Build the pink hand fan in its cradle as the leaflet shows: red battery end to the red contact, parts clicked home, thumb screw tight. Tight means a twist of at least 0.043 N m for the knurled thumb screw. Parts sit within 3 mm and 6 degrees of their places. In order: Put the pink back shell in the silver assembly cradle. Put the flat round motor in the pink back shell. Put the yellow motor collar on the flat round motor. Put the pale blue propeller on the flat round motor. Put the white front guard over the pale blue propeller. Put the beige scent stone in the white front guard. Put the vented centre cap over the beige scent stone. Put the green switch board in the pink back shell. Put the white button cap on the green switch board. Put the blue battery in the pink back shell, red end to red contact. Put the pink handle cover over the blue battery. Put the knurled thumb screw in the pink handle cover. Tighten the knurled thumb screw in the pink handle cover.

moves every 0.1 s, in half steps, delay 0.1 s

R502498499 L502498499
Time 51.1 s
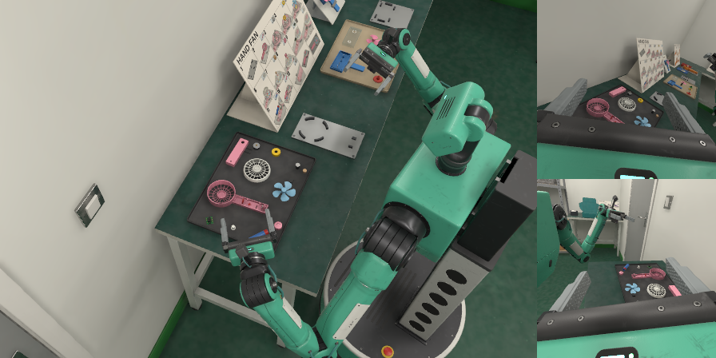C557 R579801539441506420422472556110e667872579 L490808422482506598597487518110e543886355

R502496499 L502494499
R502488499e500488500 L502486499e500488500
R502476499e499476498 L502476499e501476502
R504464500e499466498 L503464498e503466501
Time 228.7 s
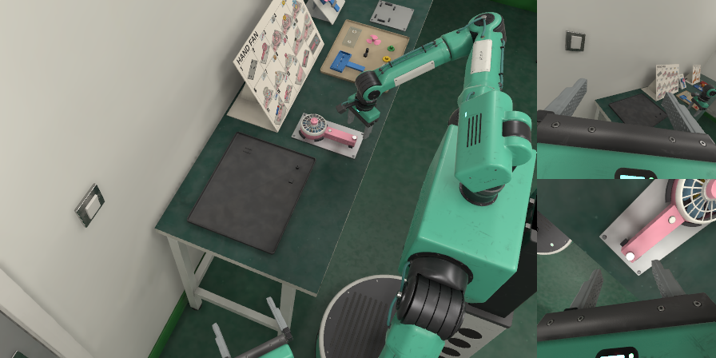C557 R584853534498600500443499582071e668767554 L492761340459506591590487542110e560839288

R517422477
R510446485
R506472492
hold
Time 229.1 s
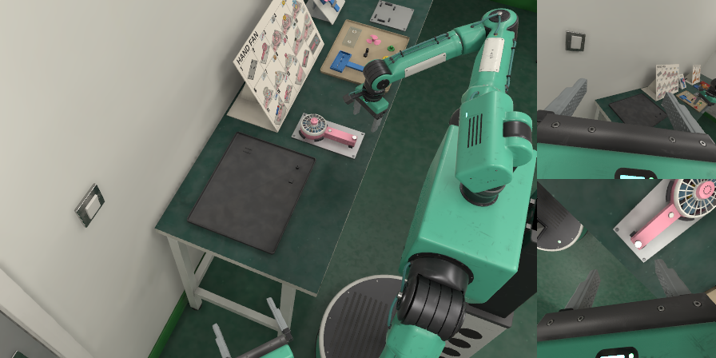C557 R586839530498600500443499582080e675761552 L492761340459506591590487542110e560839288

hold
hold
hold
hold
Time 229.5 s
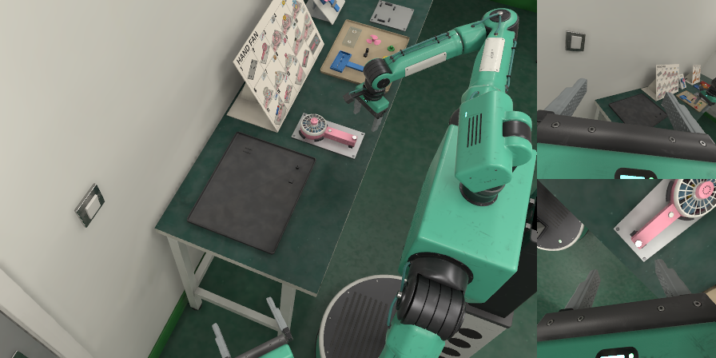C557 R587839530498600500443499582080e675761552 L492761340459507591590487542110e560839288

hold
hold
hold
hold
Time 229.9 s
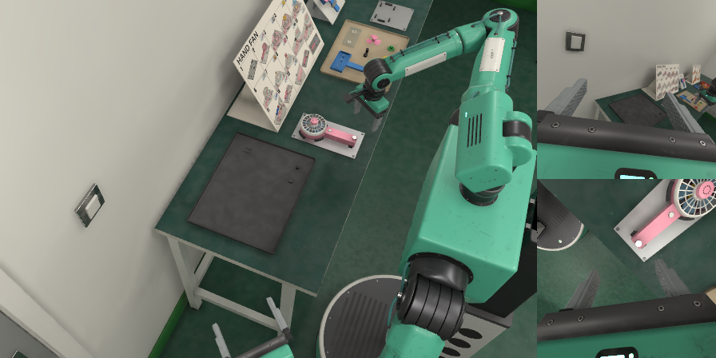C557 R587839530498600500443499582080e675761552 L492761340459507591590487542110e560839288

done
